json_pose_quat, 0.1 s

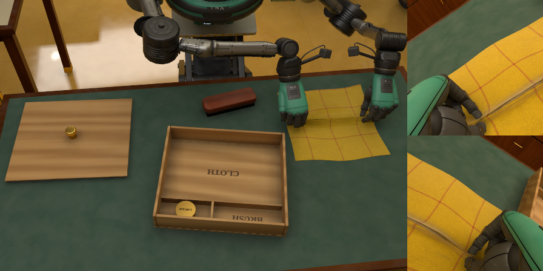R 466 213 14, -7 16 -99, 100 3 -7, 0, tips 15 37 123, 17 53 124, 7 43 71, -10 41 63, -21 39 57. L 460 404 15, -6 -15 -99, -100 -2 7, 0, tips 15 -37 124, 17 -55 125, 7 -43 71, -10 -41 63, -22 -40 57. Base. Camera 1313 -103 1008, -63 3 -78, 5 100 0
{"right": {"position": [0.466, 0.213, 0.014], "rotation": [0.081, -0.694, -0.715, -0.030], "gripper": 0.000, "thumb": [0.015, 0.037, 0.123], "index": [0.017, 0.053, 0.124], "middle": [0.007, 0.043, 0.071], "ring": [-0.010, 0.041, 0.063], "little": [-0.021, 0.039, 0.057]}, "left": {"position": [0.460, 0.404, 0.015], "rotation": [0.078, 0.713, -0.696, 0.030], "gripper": 0.000, "thumb": [0.015, -0.037, 0.124], "index": [0.017, -0.055, 0.125], "middle": [0.007, -0.043, 0.071], "ring": [-0.010, -0.041, 0.063], "little": [-0.022, -0.040, 0.057]}, "base": [0.000, 0.000, 0.000]}

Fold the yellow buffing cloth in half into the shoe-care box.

{"right": {"position": [0.466, 0.213, 0.010], "rotation": [0.081, -0.695, -0.714, -0.027], "thumb": [0.016, 0.047, 0.120], "index": [0.018, 0.047, 0.122], "middle": [0.007, 0.043, 0.068], "ring": [-0.010, 0.041, 0.061], "little": [-0.020, 0.040, 0.055]}, "left": {"position": [0.459, 0.404, 0.012], "rotation": [0.080, 0.713, -0.696, 0.029], "thumb": [0.016, -0.046, 0.121], "index": [0.017, -0.047, 0.122], "middle": [0.007, -0.043, 0.068], "ring": [-0.011, -0.041, 0.061], "little": [-0.021, -0.040, 0.055]}}
